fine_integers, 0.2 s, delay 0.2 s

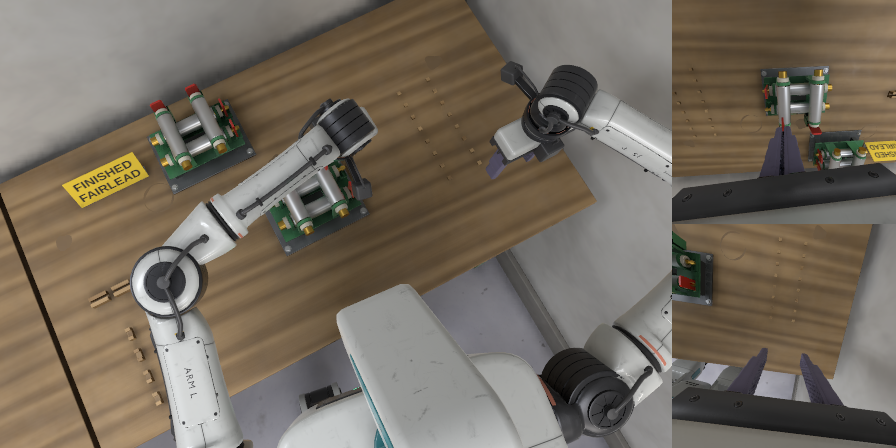R 419 -341 179, 0 0 -100, 15 -99 0, 60. L 536 -31 176, 24 7 -97, -25 97 1, 3. Base. Camera 187 57 1128, 23 -7 -97, -32 -95 -1
41913,-34085,17856,31299,2428,0,6015,53585,-3124,17601,-3682,28642,565,271,0,0,0

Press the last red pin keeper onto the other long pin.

41935,-34060,17907,31311,2430,9,6014,54121,-6446,13115,-2291,28716,249,0,-3,-1,0
